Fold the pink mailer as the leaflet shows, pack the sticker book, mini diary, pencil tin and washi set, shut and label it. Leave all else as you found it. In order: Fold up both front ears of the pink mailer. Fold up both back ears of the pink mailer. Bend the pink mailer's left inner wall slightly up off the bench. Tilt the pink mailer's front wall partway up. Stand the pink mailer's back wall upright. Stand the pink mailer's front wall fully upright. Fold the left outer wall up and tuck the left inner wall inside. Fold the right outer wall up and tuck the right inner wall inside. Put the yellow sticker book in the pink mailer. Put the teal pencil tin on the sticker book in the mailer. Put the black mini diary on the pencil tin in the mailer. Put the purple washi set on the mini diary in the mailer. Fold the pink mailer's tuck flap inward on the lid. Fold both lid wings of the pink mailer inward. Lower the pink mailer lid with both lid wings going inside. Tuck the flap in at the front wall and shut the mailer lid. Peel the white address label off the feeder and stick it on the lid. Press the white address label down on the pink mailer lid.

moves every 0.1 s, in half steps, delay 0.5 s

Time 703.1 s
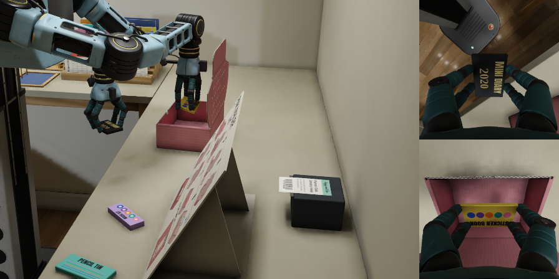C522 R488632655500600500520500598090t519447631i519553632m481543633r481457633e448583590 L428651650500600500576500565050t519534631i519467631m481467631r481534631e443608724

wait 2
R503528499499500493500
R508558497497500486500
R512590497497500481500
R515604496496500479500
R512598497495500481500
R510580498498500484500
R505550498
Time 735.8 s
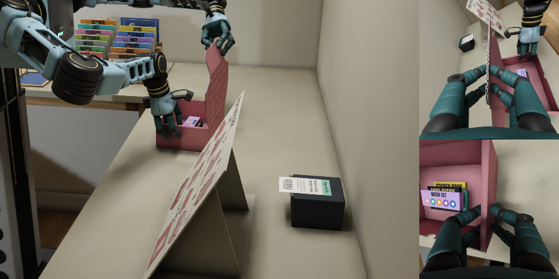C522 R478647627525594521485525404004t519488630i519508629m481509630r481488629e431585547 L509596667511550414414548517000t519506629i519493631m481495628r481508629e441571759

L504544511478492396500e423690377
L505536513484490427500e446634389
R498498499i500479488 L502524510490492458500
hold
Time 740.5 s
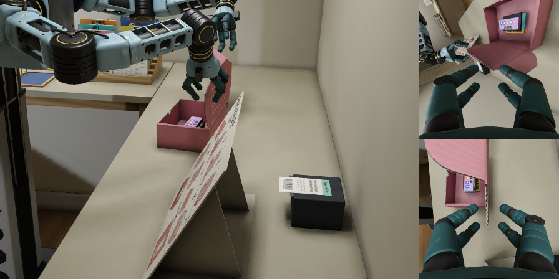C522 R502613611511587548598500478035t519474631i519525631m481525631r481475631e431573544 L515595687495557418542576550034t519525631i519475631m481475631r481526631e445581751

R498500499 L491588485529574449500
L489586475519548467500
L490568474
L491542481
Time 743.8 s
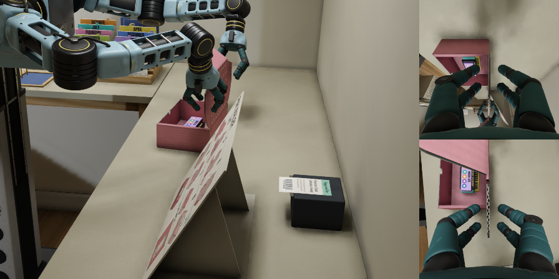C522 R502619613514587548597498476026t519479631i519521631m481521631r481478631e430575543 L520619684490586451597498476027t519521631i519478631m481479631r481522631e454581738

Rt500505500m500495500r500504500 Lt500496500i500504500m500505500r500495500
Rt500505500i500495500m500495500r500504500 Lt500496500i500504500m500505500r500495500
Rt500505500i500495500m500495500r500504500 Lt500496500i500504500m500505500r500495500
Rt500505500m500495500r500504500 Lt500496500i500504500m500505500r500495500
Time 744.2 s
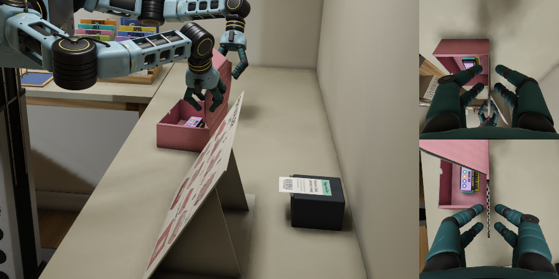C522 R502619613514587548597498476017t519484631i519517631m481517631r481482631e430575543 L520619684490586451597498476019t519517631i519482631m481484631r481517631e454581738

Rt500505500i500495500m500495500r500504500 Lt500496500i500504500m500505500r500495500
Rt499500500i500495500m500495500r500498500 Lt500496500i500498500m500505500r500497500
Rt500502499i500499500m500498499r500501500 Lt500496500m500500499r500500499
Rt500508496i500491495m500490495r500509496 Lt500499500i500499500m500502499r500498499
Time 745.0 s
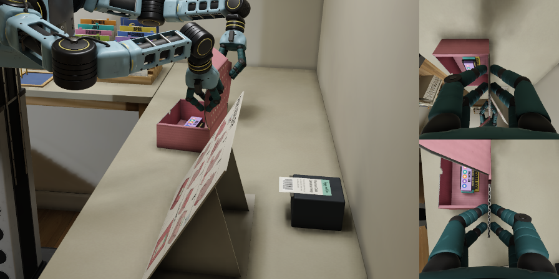C522 R502619613514587548597498476000t519492632i519508632m481507632r481488631e430575543 L520619684490586451597498476004t519508631i519488631m481492632r481509632e454581738

R493498501501510498500t500516492 L493498501500490500500
R486498503501528498500 L484500502500470500500
R477500507501556498500e476488474 L473500501500442500500t500487493m500525485r500475485e457514564
R467500516502586501500 L462500501500414500500e436514586
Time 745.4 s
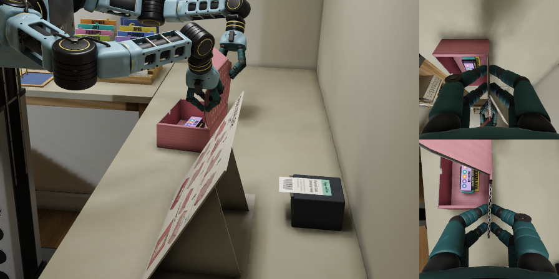C522 R502619613514587548597498476000t519494630i519507630m481506630r481492630e430575543 L520619684490586451597498476000t519506630i519492629m481494631r481507631e454581738

R461500524502608501500 L454500495497392501500e428508589
R461500533504624500500 L449500486497376501500
R469500541505632498500 L450500476495368502500
R477500547506638496500 L454500467493366501500
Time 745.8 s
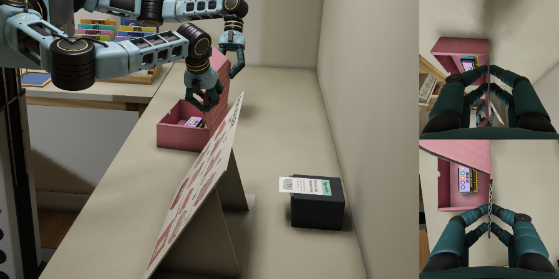C522 R501619613518587547595497468000t519494631i519507630m481506630r481492629e429575542 L519619684494586450599498484000t519506630i519493629m481494631r481507631e452582740

R487500549506636496500 L460500461494368499500
R496500549504632495500 L471500457494372499500
R503500543503618497500 L482500457494384499500
R506498536501600498500 L489498460496402498500
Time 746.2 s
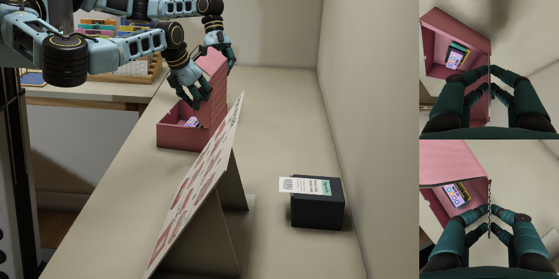C522 R495619618543587525553498415000t519494631i519507630m481506630r481493629e428573541 L512619683528587458586497551000t519507630i519493629m481494631r481507631e440583756

R504498526501572498500e539504585 L494498469498428499500
R500498515501542498500e523494552
Re510494522 L496498489500480500500
hold
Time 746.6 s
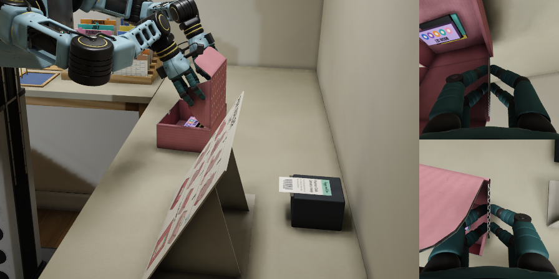C522 R494619625551586491483500401000t519494631i519507630m481506630r481493629e441577557 L507619678549586484532500595000t519507630i519493629m481494631r481507631e442587751

R497498501 L496498498
hold
hold
Rt500512494i500483491m500483491r500514493 Lt500490495i500515493m500520489r500481490
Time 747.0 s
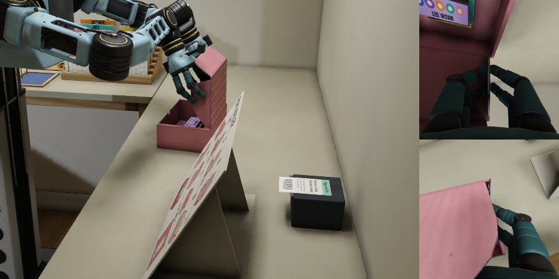C522 R495619627546585476454500411000t519494631i519507630m481506630r481493629e446577568 L507619675552585499501500600000t519507630i519493629m481494631r481507631e447590743

Rt500504498i500494497m500494497r500505498 Lt500496498i500505498m500507497r500493497
Rt500499500i500501500m500501500r500499500 Lt500501500i500499500m500499500r500501500
Rt500497500i500503500m500503500r500497500 Lt500503500i500497500m500497500r500503500
Rt500495500i500505500m500505500r500495500 Lt500505500i500495500m500495500r500505500
Rt500481500i500517500m500518500r500482501 Lt500518500i500481500m500480499r500519499
Rt500473500i500529499m500532498r500472501 Lt500528500i500473501m500472499r500529499
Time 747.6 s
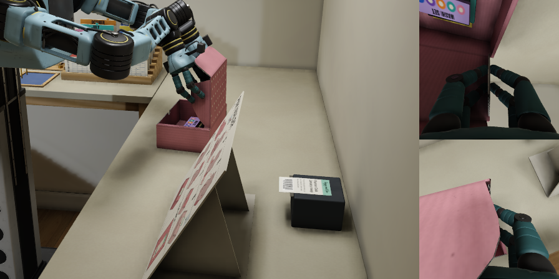C522 R495619628546585476453500412000t519493631i519508630m481507631r481492630e446577568 L507619675552585500500500600000t519507630i519493630m481493631r481507631e447590742

Ri500523500m500533497r500478501 Lt500532498i500478501m500477499r500524499
Rm500527496 Lt500525497i500486501m500486500r500514500
Rt500496500i500505500m500516496 Lt499516497i500494500
R496498498500496500500m500504499r500498500 L497498501500504500500t499503500m500498500
R491494490500476500500m500492502 L496494509500524500500t500491502
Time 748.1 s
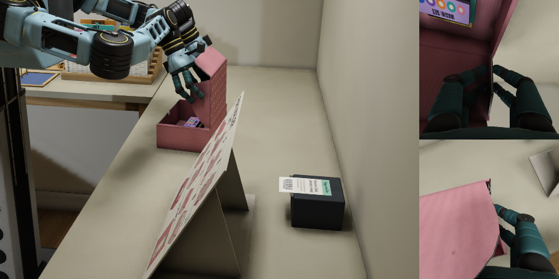C522 R495619628546585476453500412010t519487631i519513631m481514631r481487630e446577568 L507619675552585500500500600011t519515631i519487630m481487631r481513631e447590742

R487490481500452500500m500488503r500499500 L496490520500550500500t500487503
R478476464497420501500m500489503 L496476540503582499500
R470462450499398502500 L493460551502604501500t500492501
R461438429507402510500 L481426559506600511500
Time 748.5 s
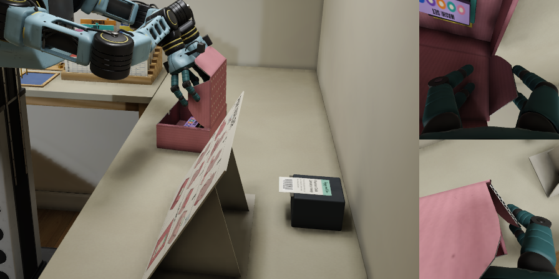C522 R495619628546585476453500412055t519464631i519535631m481547628r481466631e446577568 L507619674552585500500500600066t519548628i519466631m481465631r481536631e447590742

R458424407518426523500 L467394555508578527500t500499500
R474428390536478542500 L460368531510528552500
R501448389552530556500 L468362503510480572500e583426431
R552480420569568552500 L522376484494448569500t500501500e592424409
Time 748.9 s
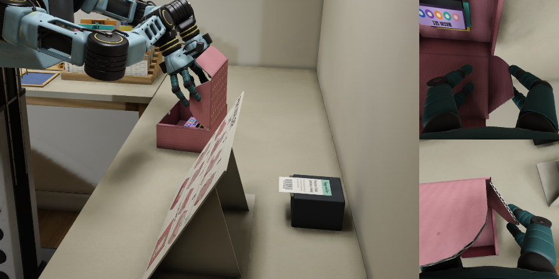C522 R493617625551586490481500402055t519464631i519536631m481538631r481465631e440574555 L507618678549586485530500595057t518537631i519464631m481464631r481536631e441585753

R598508460576588540500 L584404478475432557500e577438409
R615532502575592544500 L622466481460422552500e557470416
R606546531570584555500 L628532486453416553500
R577546543559566559500 L602596492458420560500
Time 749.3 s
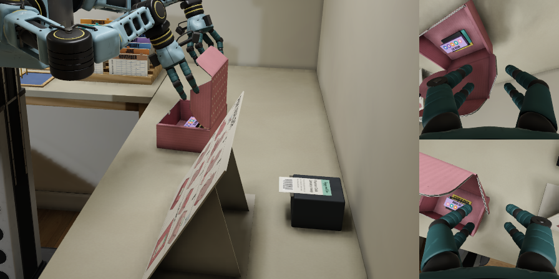C522 R488607611538591516514511402055t519464631i519536631m481536631r481464631e425569537 L502602686526593473561506579054t518535631i519464631m481464631r481536631e444575754

R551540542547548553500 L571634496466430564500
R525524528530528535500 L543634497475444557500
R509512515 L525614498483456545500
L510576498490472528500
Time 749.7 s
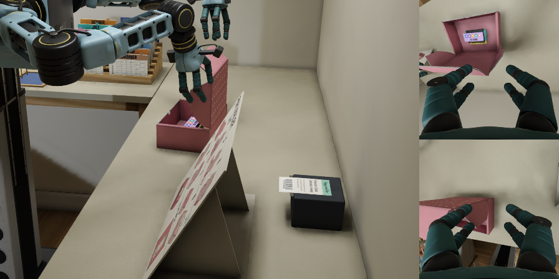C522 R499607604527589537471544415055t519464631i519536631m481536631r481464631e425571538 L511588682505595468529529591055t518536631i519464631m481464631r481536631e453568743

hold
hold
L497504501
hold
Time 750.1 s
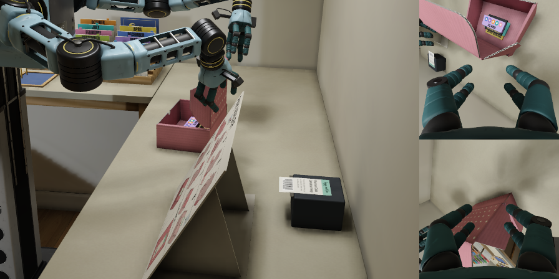C522 R510614611515582555434550444055t519464631i519536631m481536631r481464631e433577546 L526605681490585448479550584055t518536631i519464631m481464631r481536631e458573731

hold
hold
hold
hold
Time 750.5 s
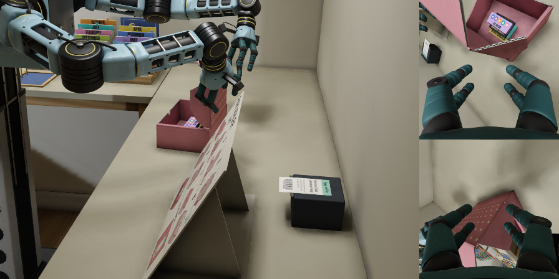C522 R510614611514581557431550447055t519464631i519536631m481536631r481464631e433577547 L527614680486581442463550579055t518536631i519464631m481464631r481536631e459576727

hold
L495498502
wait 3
R488498519 L481498489
R478498534 L468498479
R473500541 L459498478
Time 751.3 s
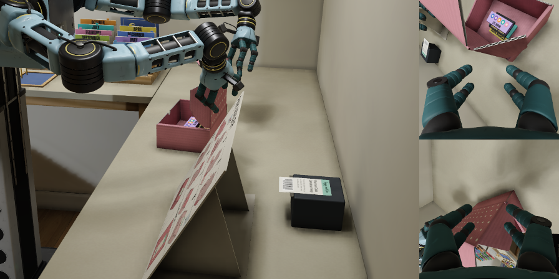C522 R510614611514581557431550447055t519464631i519536631m481536631r481464631e433577547 L527614681486581443463550579055t518536631i519464631m481464631r481536631e459576727

R475498537 L461500481
R477500532 L463500484
R476502529 L465502485
R475504528 L463504484
R472506529 L461506485
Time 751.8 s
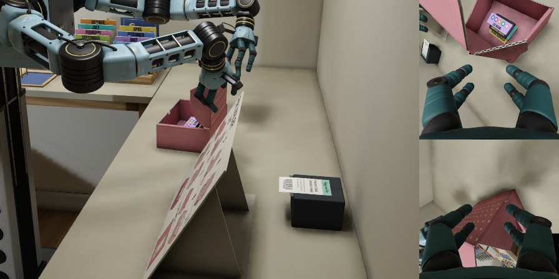C522 R509614613514581557431550447055t519464631i519536631m481536631r481464631e433578547 L525614679487581443463549579055t518536631i519464631m481464631r481536631e458577729

R468510532 L456510485
R467516531 L454516486e482516527
R462522527 L453522493
R463528521m500499500 L457528499t501499500
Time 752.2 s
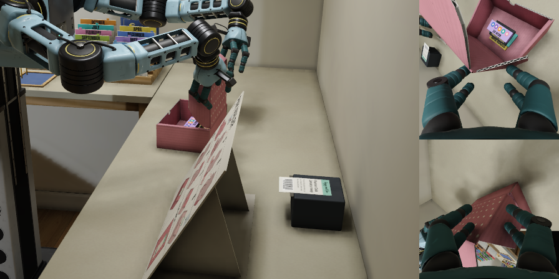C522 R506615619514581557431550447055t519464631i519536631m481536631r481464631e433578547 L520615676487581443463549579056t518536631i519464631m481464631r481536631e455581734

R463532514 L459532504
R465534511m500498500 L463534505
R466536507 L466536507
R469538506 L469538506t500498500
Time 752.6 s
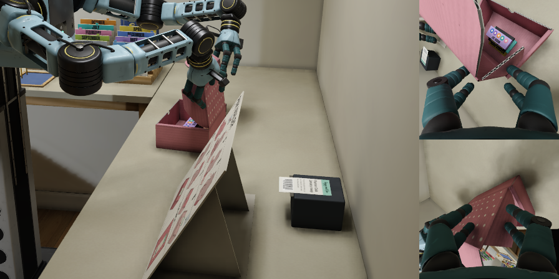C522 R501617624514581557432550447055t519464631i519536631m481537631r481464631e432580546 L513617674487581443463550579056t518537631i519464631m481464631r481536631e451585740

R473538506 L473540506
R477540503 L477538507
R479540497 L483540510
R483538495 L488538512
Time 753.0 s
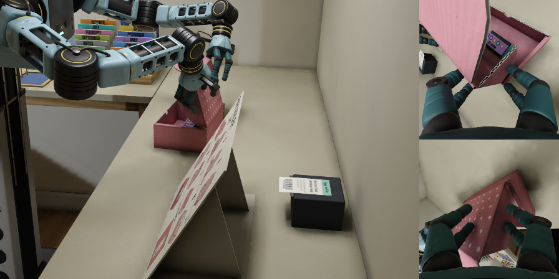C522 R496621627514581557432550447055t519464631i519536631m481537631r481464631e430581545 L507621674487581443463550579057t519537631i519463631m481464631r481536631e448587743

R487528494r500502500 L492528509t499499500i500502500
hold
Lt499500500
Rr500503500 Li500503501
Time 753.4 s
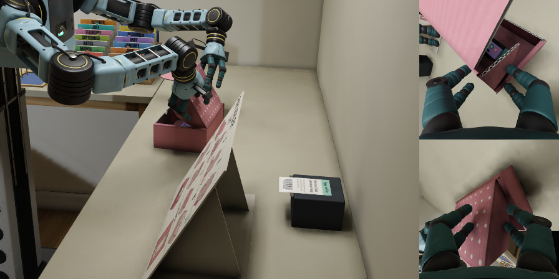C522 R491628628514581557432550447055t519464631i519536631m481536631r481463631e427584543 L503628676486581443463550579056t519535631i519463631m481464631r481536631e444590747

hold
Rm500498499r500504500
hold
Rt500490500i500510501m500509500r500493501 L496504498t501500501i500503500
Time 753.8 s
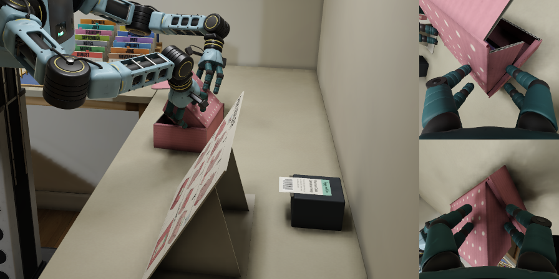C522 R489632627514581557432550447055t519464631i519536631m481536631r481463631e425585543 L501632677486581443463550579056t518535631i519463631m481464631r481536631e443591748

Ri500510500m500512500r500491500 L494512499i500504500
R493488490m500512500r500490500 L492518499i500504499
R483468475498498499500m500506500r500494500 L494522499
R477444477490480493500m500501500r500498500 L494520499t500499499
R481428498477448483500 L496518500
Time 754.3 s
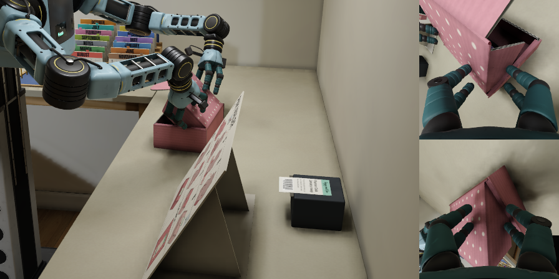C522 R489633627514581557431550447056t519464631i519536631m481536631r481463631e425585543 L501632677486581443463550579056t518536631i519463632m481464631r481536631e443591748

R491420526466418474500 L496516498i500505500
R501420548455398467500 L498516499i500506500
R498428560453390464500e589442585
R484440565451388461500e580440587 L499514497t500502501i500507500
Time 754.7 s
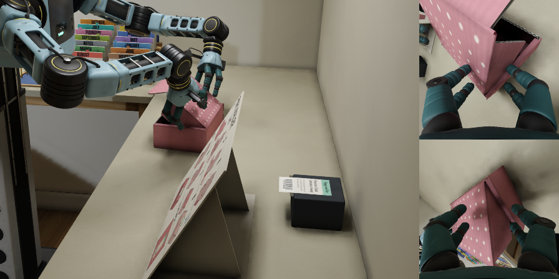C522 R487629624513581556433550444075t519454631i519545631m481547631r481454631e424583541 L501635677486581442463550578057t519536632i519463631m481464631r481536631e442592748

R473462571453386462500e565446585 Li500508500
R464490576453386462500 Lt499504501
R464512582454386465500 Li500509500
R465526585454386467500 Lt499505501
